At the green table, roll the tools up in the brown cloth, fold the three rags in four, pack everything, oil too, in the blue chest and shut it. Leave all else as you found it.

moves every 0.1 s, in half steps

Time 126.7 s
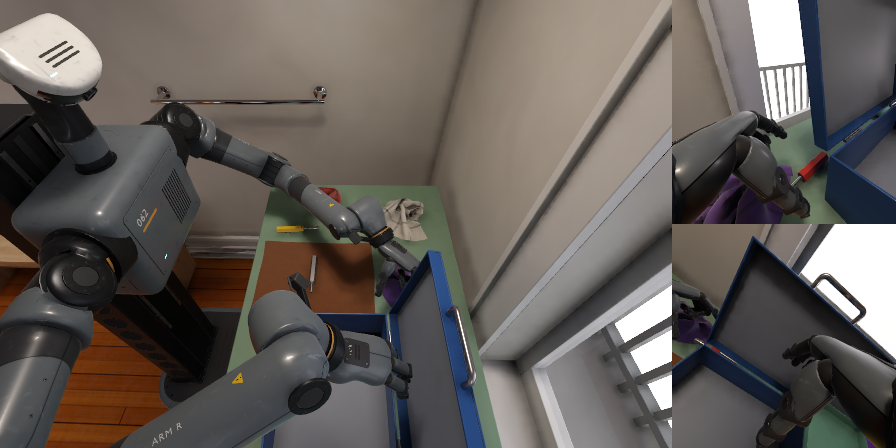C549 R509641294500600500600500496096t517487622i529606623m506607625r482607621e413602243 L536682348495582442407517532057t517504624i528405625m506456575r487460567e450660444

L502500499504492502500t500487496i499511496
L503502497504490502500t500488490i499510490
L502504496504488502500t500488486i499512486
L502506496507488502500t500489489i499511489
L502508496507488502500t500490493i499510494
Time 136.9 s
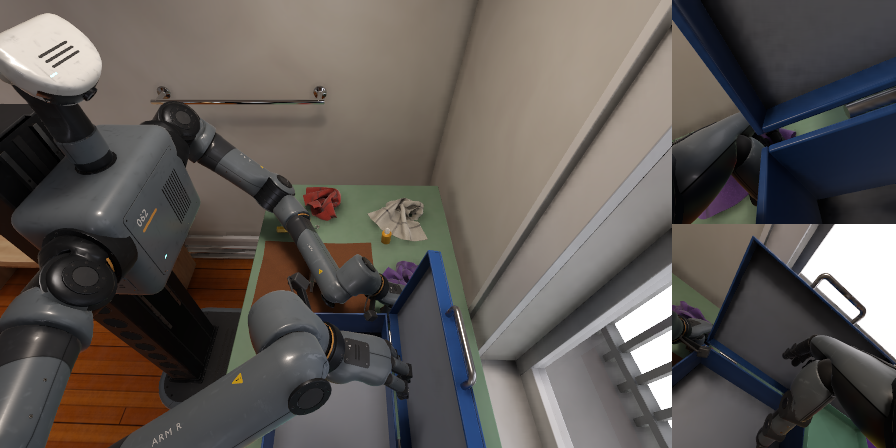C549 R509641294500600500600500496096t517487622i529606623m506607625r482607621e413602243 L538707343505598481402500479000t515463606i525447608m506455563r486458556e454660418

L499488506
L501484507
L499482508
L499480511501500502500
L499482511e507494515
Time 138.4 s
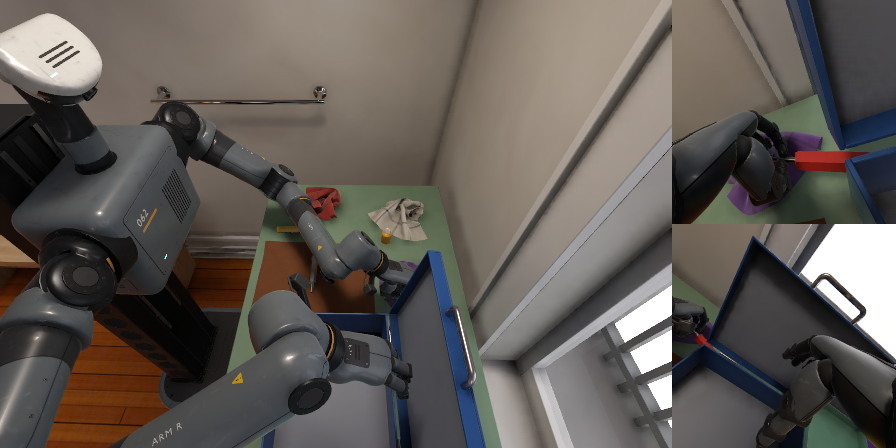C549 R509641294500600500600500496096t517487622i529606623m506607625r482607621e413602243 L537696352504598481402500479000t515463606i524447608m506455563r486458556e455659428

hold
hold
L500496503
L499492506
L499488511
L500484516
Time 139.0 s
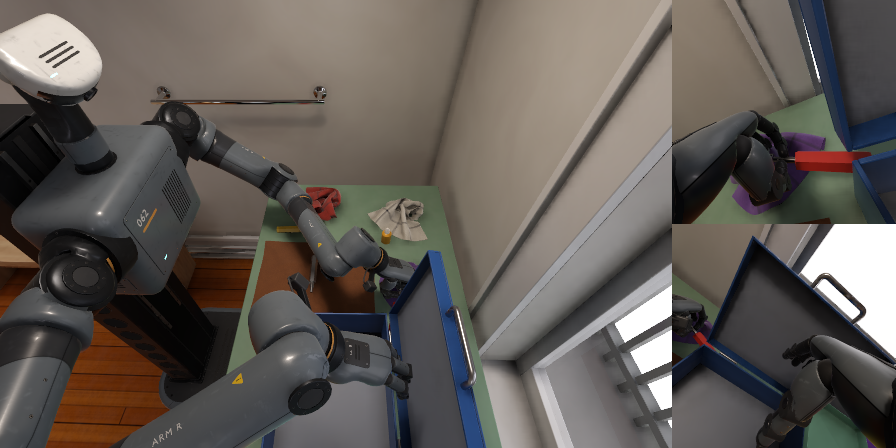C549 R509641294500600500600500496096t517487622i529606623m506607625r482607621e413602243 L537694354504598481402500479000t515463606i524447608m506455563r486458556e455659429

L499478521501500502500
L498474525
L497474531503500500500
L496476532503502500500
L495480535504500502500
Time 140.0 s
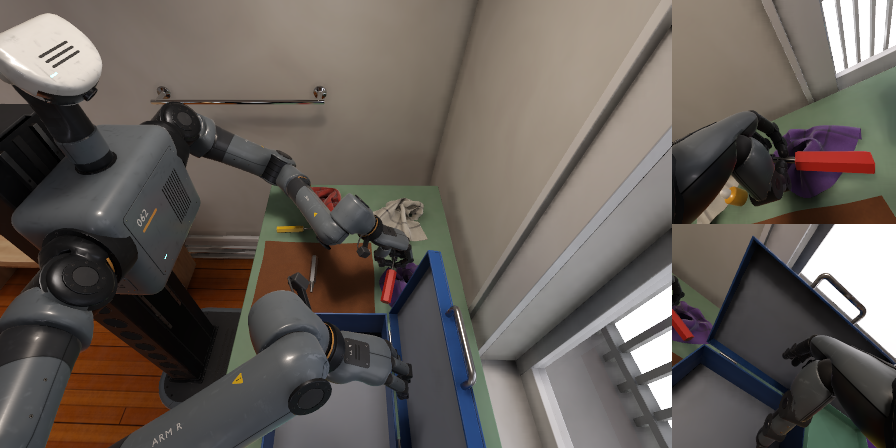C549 R509641294500600500600500496096t517487622i529606623m506607625r482607621e413602243 L534684372503599488402500480000t515463606i524447608m506455563r486458556e454657442

L481492537507502502500
L480494532506502501500
L477498529504500502500
L475498526504500502500
L471500524507502502500
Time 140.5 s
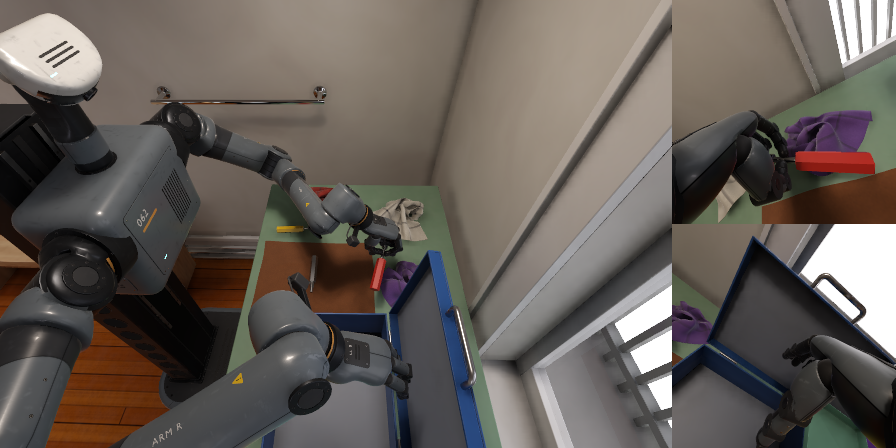C549 R509641294500600500600500496096t517487622i529606623m506607625r482607621e413602243 L528683381501600493402500481000t515463606i524447608m506455563r486458556e450658449

L468500521
L465502521506500501500
L461502519506500501500
L460502518505502503500
L462502514504502502500e484500521
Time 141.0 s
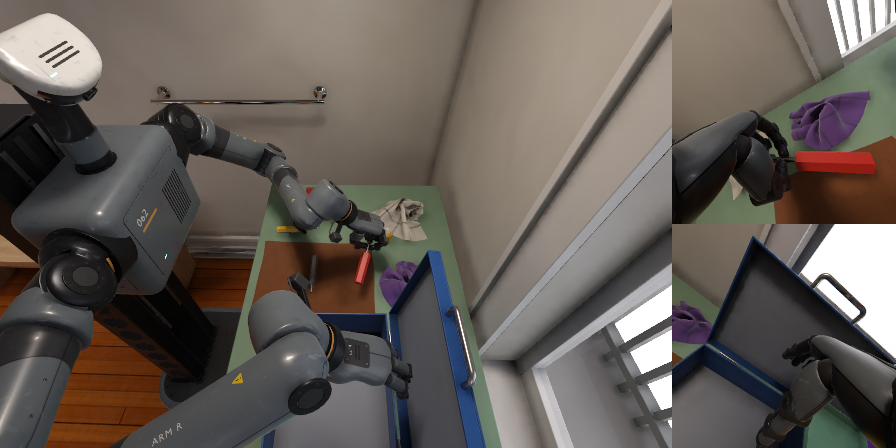C549 R509641294500600500600500496096t517487622i529606623m506607625r482607621e413602243 L518683386500600497401500483000t515463606i524447608m506455563r486458556e444660455

L466504510504500502500
L472502507
L481502505501500502500
L487502503
hold
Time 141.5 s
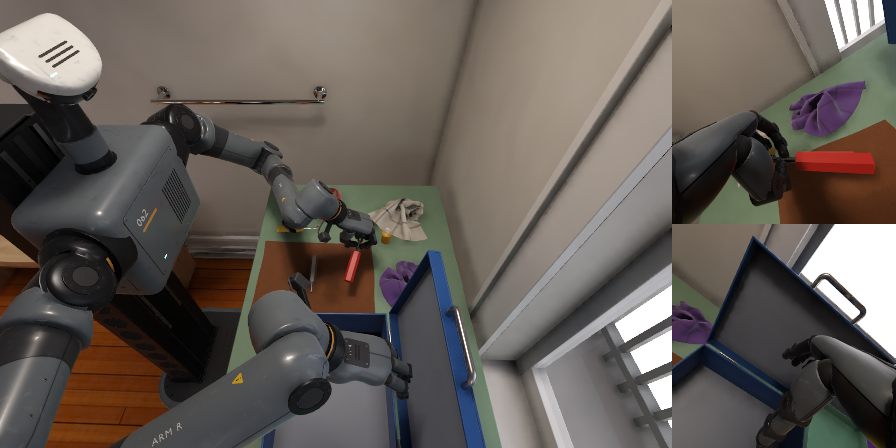C549 R509641294500600500600500496096t517487622i529606623m506607625r482607621e413602243 L512684387500600499402500483000t515463606i524447608m506455563r486458556e441660458

hold
hold
B496500500
B485500500
B470500500
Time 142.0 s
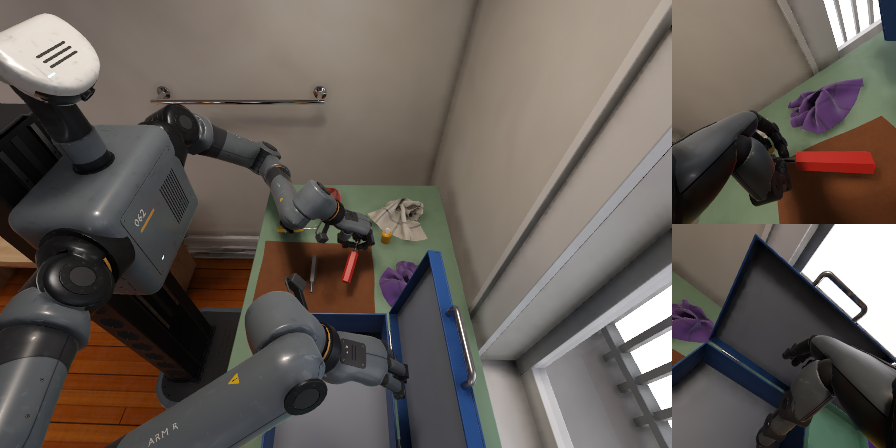C549 R506642294500600500600500496096t517487622i529606623m506607625r482607621e410602243 L509685388499600499402499483000t515463606i524447608m506455563r486458556e439660458

B455500500
B447500499
B444500499
B446500499
B454500500
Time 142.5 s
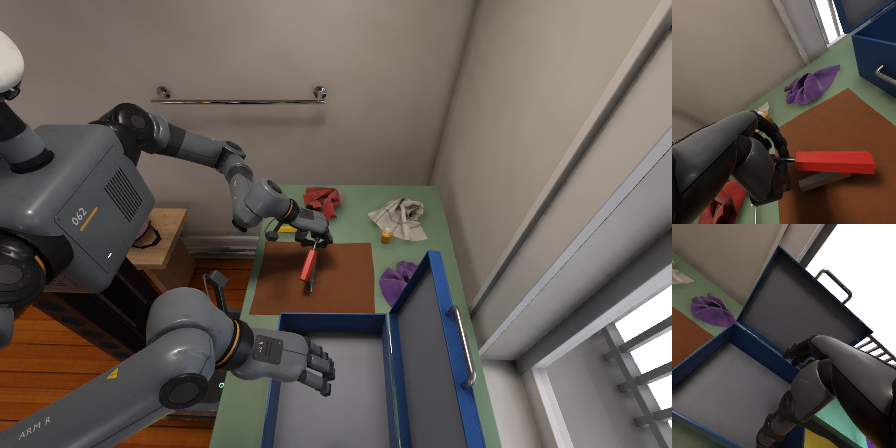C549 R477641295500600500600500495096t517487622i529606623m506607625r482607621e383602244 L480684388500600499401500483000t515463606i524447608m506455563r486458556e412660459

B467500500
B483500500
hold
hold
hold
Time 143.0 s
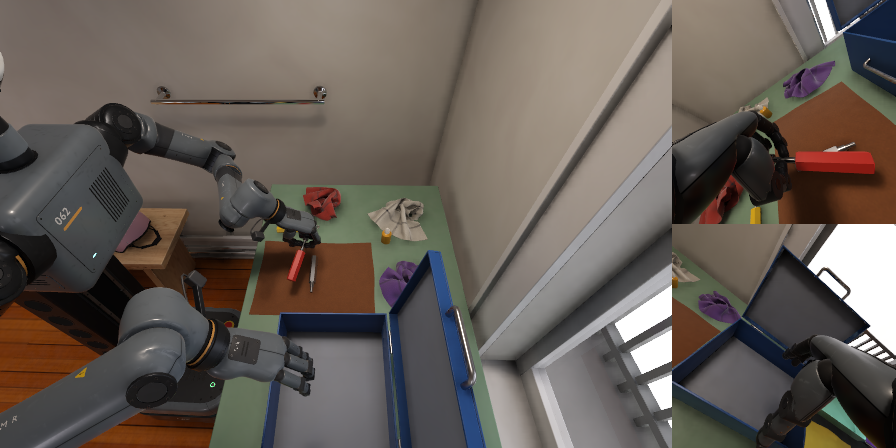C549 R471642295500600500600500495096t517487622i529606623m506607625r482607621e374602244 L475685389500600499401500483000t515463606i524447608m506455563r486458556e403660460

hold
hold
hold
hold
L501500502499498498500
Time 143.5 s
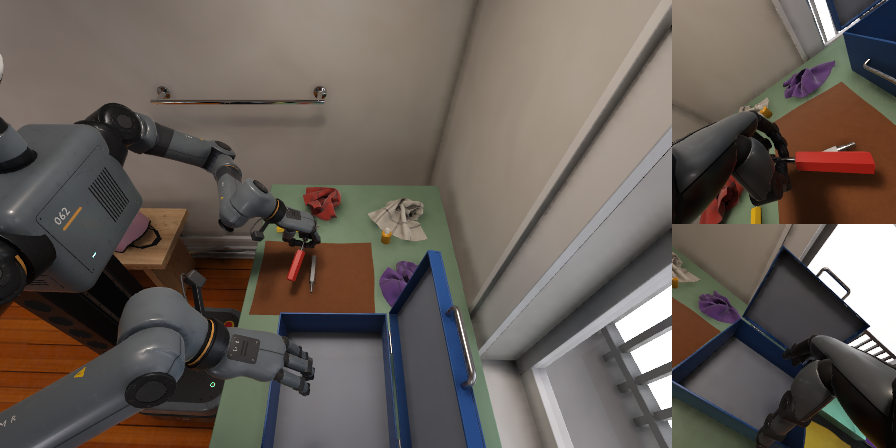C549 R471641295500600500600500495096t517487622i529606623m506607625r482607621e374602244 L474684389500600499401500483000t515463606i524447608m506455563r486458556e403660460

L498500501499496496500
L494500502498492494500
L493502504496488493500
L495504504497486490500
L495506504497484487500
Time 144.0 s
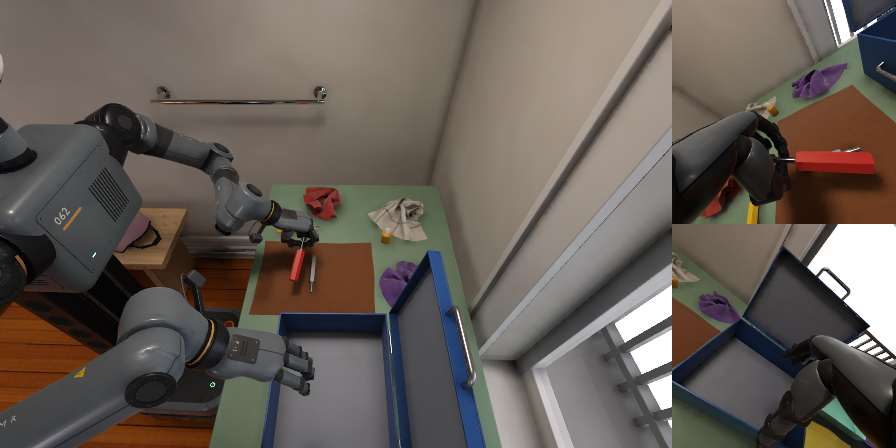C549 R471641295500600500600500495096t517487622i529606623m506607625r482607621e374602244 L474685390508600497404507473000t515463606i524447608m506455563r486458556e401662460

L495506504497484487500
L493508504498486488500
L495510504498488488500
L497514503497488490500
L497516503498488491500
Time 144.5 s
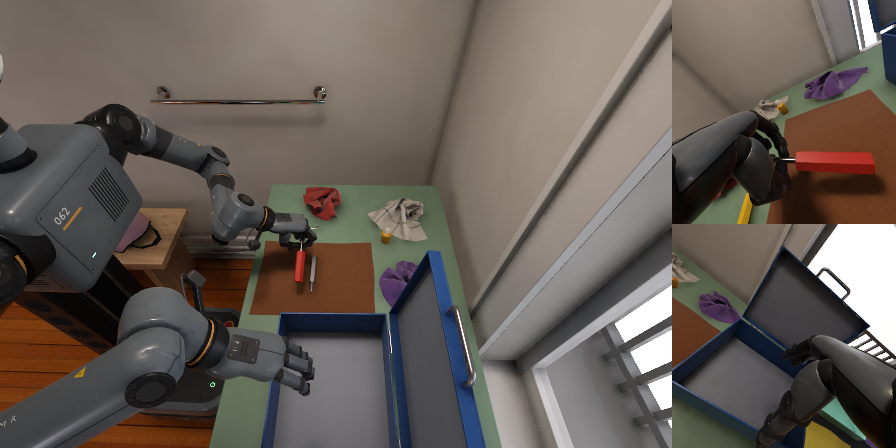C549 R471641295500600500600500495096t517487622i529606623m506607625r482607621e374602244 L473688390518598497409516461000t515463606i524447608m506455563r486458556e397665459

L497516503499490493500
L497516503501492494500
L498518501501494494500
L498518501499494496500
L498520501499496496500
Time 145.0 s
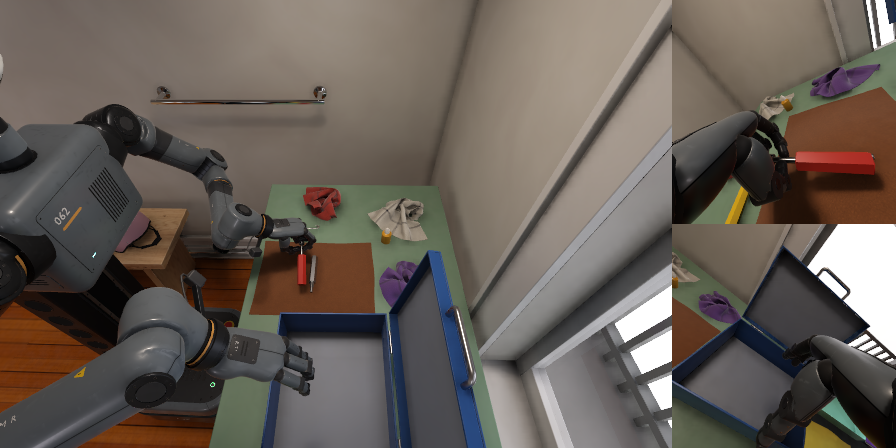C549 R471641295500600500600500495096t517487622i529606623m506607625r482607621e374602244 L472692391523597498413520455000t515463606i524447608m506455563r486458556e395667458

L500520500
L500520500e500498503
L501522502
L503522500
L501518502
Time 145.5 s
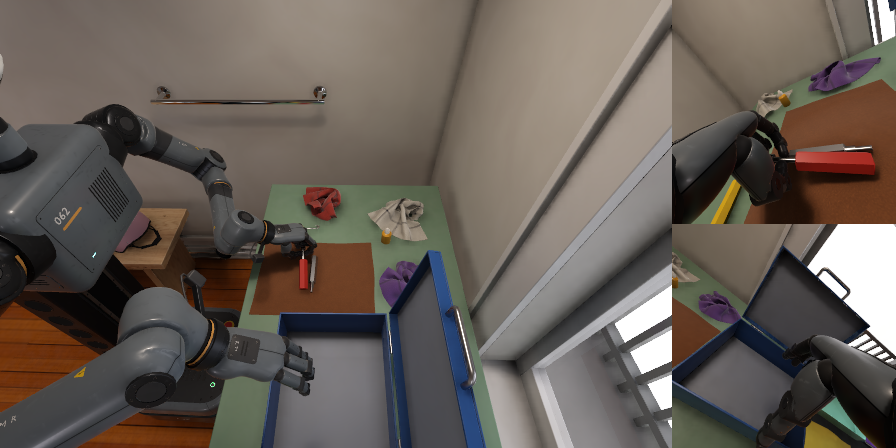C549 R471641295500600500600500495096t517487622i529606623m506607625r482607621e374602244 L473698391524597498413521455000t515463606i524447608m506455563r486458556e394667458

L500510500
L500504500
L500502500
hold
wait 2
L500502500
